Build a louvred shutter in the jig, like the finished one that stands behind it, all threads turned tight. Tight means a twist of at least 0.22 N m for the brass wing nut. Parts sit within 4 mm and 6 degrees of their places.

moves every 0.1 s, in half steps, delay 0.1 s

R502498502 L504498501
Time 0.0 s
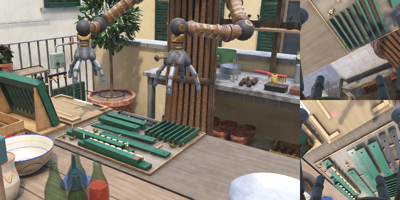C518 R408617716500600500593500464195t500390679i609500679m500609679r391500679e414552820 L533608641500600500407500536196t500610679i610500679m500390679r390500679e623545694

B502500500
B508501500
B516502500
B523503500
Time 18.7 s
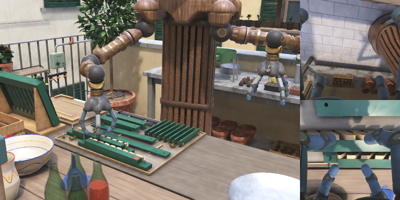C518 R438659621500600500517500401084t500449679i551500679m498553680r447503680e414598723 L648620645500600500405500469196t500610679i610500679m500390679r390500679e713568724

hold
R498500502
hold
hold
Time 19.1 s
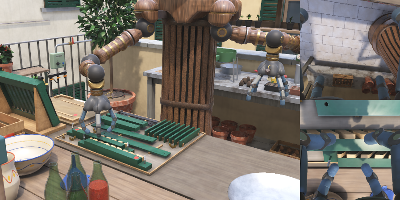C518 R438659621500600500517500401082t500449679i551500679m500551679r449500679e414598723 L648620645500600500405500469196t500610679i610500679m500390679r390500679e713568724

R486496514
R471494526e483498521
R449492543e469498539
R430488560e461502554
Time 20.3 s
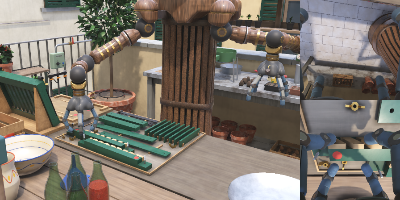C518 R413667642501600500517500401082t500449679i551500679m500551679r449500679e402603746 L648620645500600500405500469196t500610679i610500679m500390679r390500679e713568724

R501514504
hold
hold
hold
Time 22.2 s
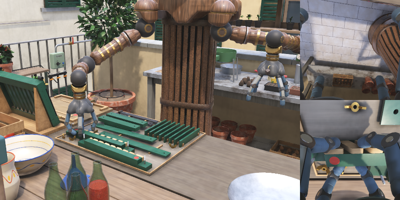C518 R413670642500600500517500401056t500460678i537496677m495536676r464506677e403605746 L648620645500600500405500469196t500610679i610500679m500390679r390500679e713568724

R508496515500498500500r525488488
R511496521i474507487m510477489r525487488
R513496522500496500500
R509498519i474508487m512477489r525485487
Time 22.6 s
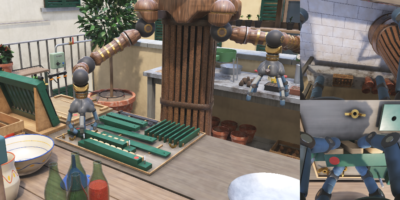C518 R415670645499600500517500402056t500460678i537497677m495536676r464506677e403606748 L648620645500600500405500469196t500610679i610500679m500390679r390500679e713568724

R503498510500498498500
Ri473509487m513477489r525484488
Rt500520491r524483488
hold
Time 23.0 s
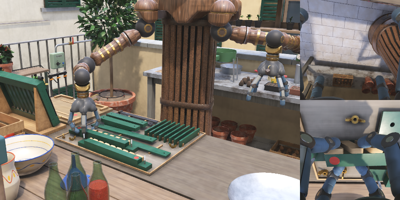C518 R416670647500600500518500402056t500460678i537497677m495536676r464506677e402607750 L648620645500600500405500469196t500610679i610500679m500390679r390500679e713568724

Rt500510496i486504494m504488496r513493495
Rt500499500i499500500m500499500r501500500
Ri501500500m500501500r499500500
Rt500498500i502500500m501501500r499499500
Rt500498500i502501500m501502500r498499500
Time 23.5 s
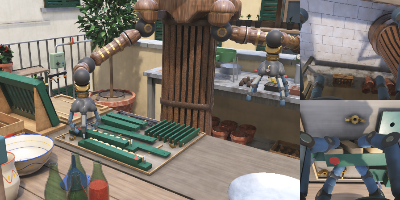C518 R416670647500600500519500402059t500459678i539496678m494537677r462507677e402607750 L648620645500600500405500469196t500610679i610500679m500390679r390500679e713568724

Rt500498500i502501500m501502500r498499500
Rt500492500i509502500m503511500r489496500
Rt500491501i511503501m504511501r487495501
Rt500494501i509503501r490495501
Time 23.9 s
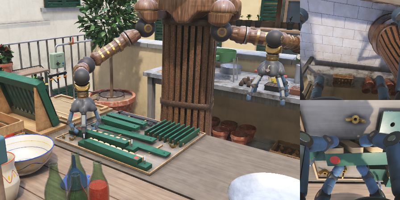C518 R416670647500600500519500402066t500455678i542497678m496541677r459506677e402607750 L648620645500600500405500469196t500610679i610500679m500390679r390500679e713568724

Ri504502501m502505501r496497501
hold
R498498502r500499500
R498496502m501501500r500499500
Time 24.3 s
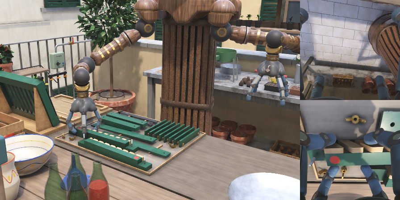C518 R416670647500600500519500402081t500449679i551500679m499550678r449501679e402607750 L648620645500600500405500469196t500610679i610500679m500390679r390500679e713568724

R501494504
R501486504
R498472502e491482495
R509454493
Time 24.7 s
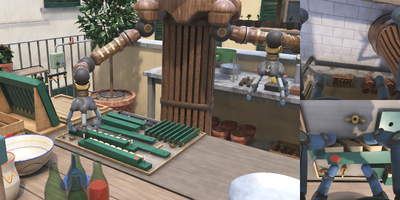C518 R416667647500600500519500402082t500449679i551500679m500551678r449500679e402606750 L648620645500600500405500469196t500610679i610500679m500390679r390500679e713568724

R530440480500498500500
R551444463
R567460446500498500500
R576482439500498500500e534480425
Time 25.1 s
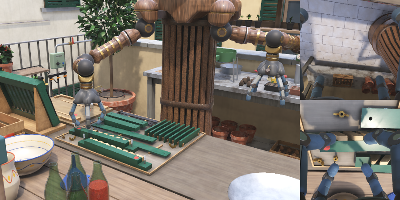C518 R422657642500600500520500402082t500449679i551500679m500551678r449500679e402601743 L648620645500600500405500469196t500610679i610500679m500390679r390500679e713568724

R579498441500498500500e538484426
R564508453e536494442
R539518472498498500500
R515516490
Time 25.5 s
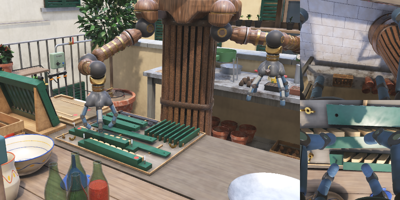C518 R440656628500600501521501402082t500449679i551500679m500551678r449500679e410598728 L648620644500600500405500469196t500610679i610500679m500390679r390500679e713568724

R504508499
hold
hold
hold
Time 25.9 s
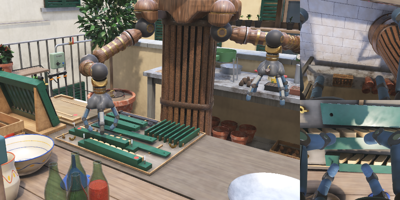C518 R441658627500600500521500402082t500449679i551500679m500551678r449500679e411599727 L648620645500600500405500469196t500610679i610500679m500390679r390500679e713568724

R506512513500500498500
R513524522
R509532519
R499534508
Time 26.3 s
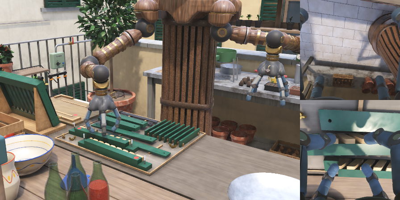C518 R443661629500600500522500402082t500449679i551500679m500551678r449500679e411601729 L648620645500600500405500469196t500610679i610500679m500390679r390500679e713568724

R499532504
R500526502500498500500
R498518502
R498512502
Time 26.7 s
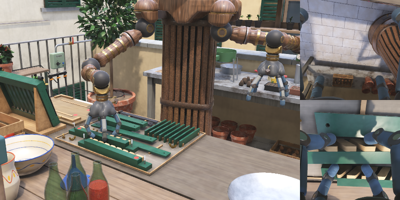C518 R443669630500600500522500403082t500449679i551500679m500551678r449500679e413605730 L648620645500600500405500469196t500610679i610500679m500390679r390500679e713568724

hold
hold
hold
Rt500505500i495500500m500496500r504500500
hold
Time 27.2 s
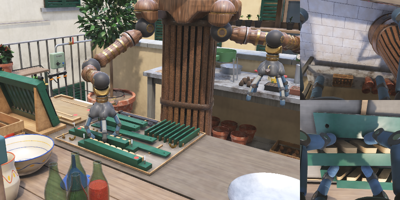C518 R443670630500600500522500403082t500449679i551500679m500551678r449500679e413605730 L648620645500600500405500469196t500610679i610500679m500390679r390500679e713568724

Rt500505500i495500500r504500500
Rt500505500i495500500m500496500r504500500
Rt500505500i495500500m500496500r504500500
Rt500505500i495500500r504500500
Rt500499500i499500500m500496501r504500501
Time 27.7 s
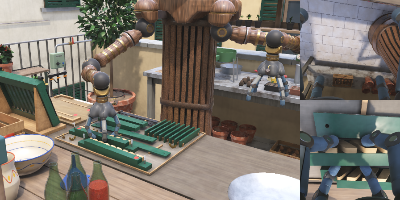C518 R443670630500600500522500403071t500456679i545500679m500546678r454500679e413605730 L648620645500600500405500469196t500610679i610500679m500390679r390500679e713568724

Rt500503499i497500499m500498499r503500499
Rt500507497i491501497m500492497r508499497
Rt500512496i486501495m501488495r513499495
R498488502t500512496i485501495m501487496r513499495
R498468502m502488496r513498495e495482493
R497450523500510500500t500509497i489503496m503488496r513496495e485484508
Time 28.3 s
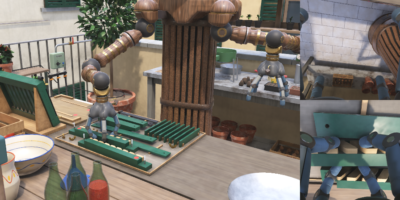C518 R443669630500600500522500403063t500460678i539498678m498542678r458502678e413605730 L648620645500600500405500469196t500610679i610500679m500390679r390500679e713568724

R494436555500530500500i490504496r513495495e476500534
R490444586500546500500i490505496m504489496r513494495e460498560
R487466609500558500500e440478579
R486482621502564498500e436468590
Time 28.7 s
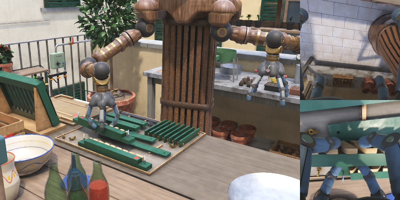C518 R442659637500600499507499400061t500460678i538498678m498541678r458503678e407604738 L648620645500600500405500469196t500610679i610500679m500390679r390500679e713568724

R487486623504566497500i490506496r513493495e440466593
R487488623504566497500e451472596
R484488621504566497500i490507496m505489496r513492495e457468597
R482488622504566499500e468480601
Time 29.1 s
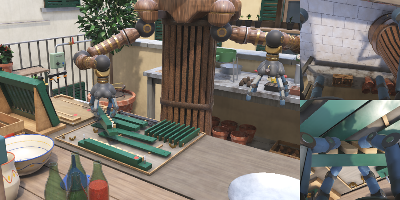C518 R439655666500600499454499411061t500460678i538498678m498541677r458503678e394598760 L648620645500600500405500469196t500610679i610500679m500390679r390500679e713568724

R479490622504566499500e470474607
R474492619504566497500i490508496r513491495e479480612
R468492616504566497500e496502618
R463492610502564498500e498486619
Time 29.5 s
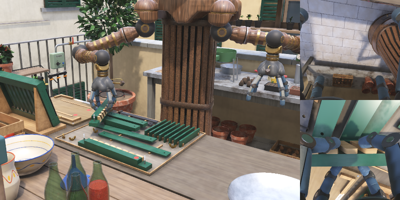C518 R435653692500600500417500445061t500460678i538498678m498541677r458502678e387593785 L648620645500600500405500469196t500610679i610500679m500390679r390500679e713568724

R459494609502564500500e501472621
R454496607504566499500i490509496m507489496r513490495e513486625
R450498604504566497500e521482624
R443498601502566498500e525462622
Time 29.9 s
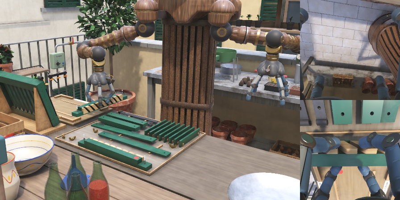C518 R426652716500600500400500492061t500460678i538498678m498541677r458502678e389591814 L648620645500600500405500469196t500610679i610500679m500390679r390500679e713568724

R439498601502566500500e537472620
R447498582502554500500e539490595
R465498551502532500500e528500555
R478498529502518500500e516502528
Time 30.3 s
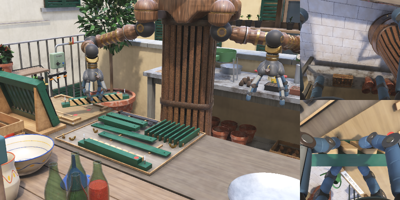C518 R413653737502600499408502539062t500460678i538499678m498541677r458502678e398586840 L647620645500600500405500469196t500610679i610500679m500390679r390500679e713568723

R483500521502516500500e511500521
R483500523502516500500t499508497m508489496e509494521
R481498525502516500500e495450523
R481498527500514500500e483400521
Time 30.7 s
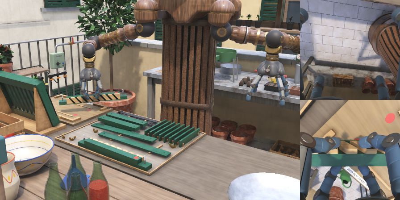C518 R409653742502600500414502551062t500460678i538499678m498541677r458502678e401586846 L647620645500600500405500469196t500610679i610500679m500390679r390500679e713568723

R481496527500514500500e482386517
R480498527500518500500e486380512
R474498532500524500500t499508497m509489496e491374507
R469498539500526500500e499374506
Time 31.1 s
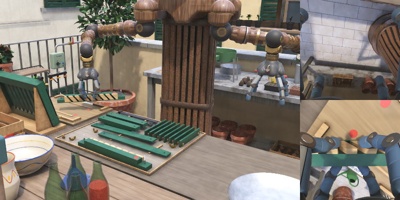C518 R404653748502600500421501562062t500460678i539499678m498541677r458502678e398563850 L647620645500600500405500469196t500610679i610500679m500390679r390500679e713568723

R467498541500526498500e505382503
R469496541500528498500e508398497
R460498550500534500500e513396494
R448500564500544500500e521390491
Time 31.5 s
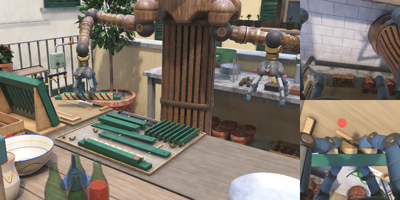C518 R397654757502600500436501577062t500460678i539499678m498541677r458502678e398538850 L647620645500600500405500469196t500610679i610500679m500390679r390500679e713568723

R441500571500550500500t499508497m510489496e523400489
R438508575500552500500e521422491
R441518571500548500500e513452494
R462526548500532500500e501492496
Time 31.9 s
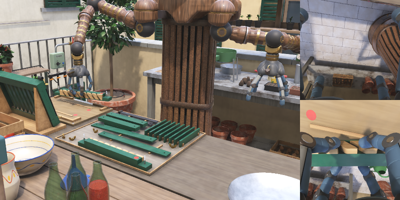C518 R385655771502600499468501595062t500460678i539498678m498541677r458502678e403517848 L648620645500600500405500469196t500610679i610500679m500390679r390500679e713568723

R485528522500514500500e494516499
R497518506e494514499
Re498504498
hold
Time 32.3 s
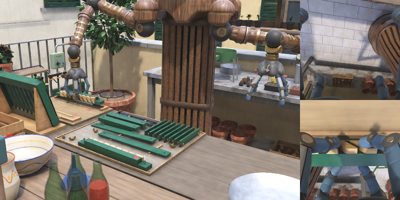C518 R379661778502600499484502599062t500460678i539498678m498541678r458502678e403518848 L647620645500600500405500469196t500610679i610500679m500390679r390500679e713568723

hold
hold
hold
R504498499
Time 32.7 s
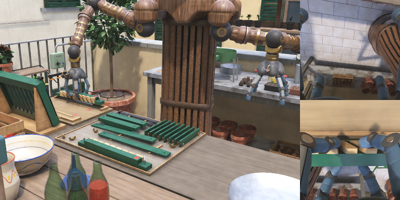C518 R379661778502600499483501599062t500460678i539498678m498541678r458502678e403518848 L647620645500600500405500469196t500610679i610500679m500390679r390500679e713568723

hold
hold
hold
R502500498498502500500
R501506496
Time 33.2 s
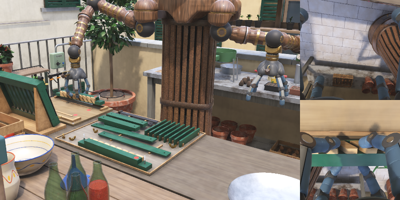C518 R379661777502600499483501599062t500460678i539498678m498541678r458502678e403518848 L647620645500600500405500469196t500610679i610500679m500390679r390500679e713568723

R500510498
R500512500
R500508502
R501502504
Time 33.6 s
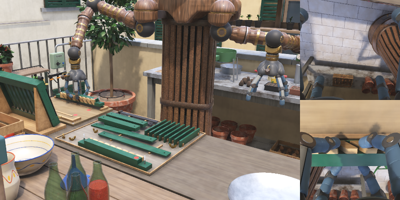C518 R379664777502600498484502599062t500460678i539498678m498541678r458502678e402520848 L647620645500600500405500469196t500610679i610500679m500390679r390500679e713568723

R499498504
R495496507
R497498505
hold
